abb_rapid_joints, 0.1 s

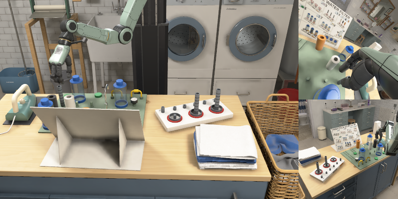R joints 53 27 89 16 -83 -23, 521 -469 1043, -1 1 -100, 89 -45 -1, 46, tips 19 23 148, 30 89 150, 9 89 150, -13 48 79. Torso joints 790. Camera 1926 -94 1725, -86 3 -51, 5 100 -2
MoveAbsJ [53.3,26.9,89.1,15.7,-82.9,-23.5], vmax, fine, tool0;
g_MoveTo 46.3;
Set_thumb [19.3,23.5,148.5];
Set_index [30.5,88.9,149.9];
Set_middle [8.6,88.8,149.6];
Set_ring [-13.4,48.3,79.2];
Set_torso [789.6];

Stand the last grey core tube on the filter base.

MoveAbsJ [55.3,28.6,83.7,15.4,-78.6,-24.4], vmax, fine, tool0;
g_MoveTo 46.1;
Set_thumb [19.4,23.2,148.5];
Set_index [30.4,89.0,149.9];
Set_ring [-13.4,48.4,78.7];
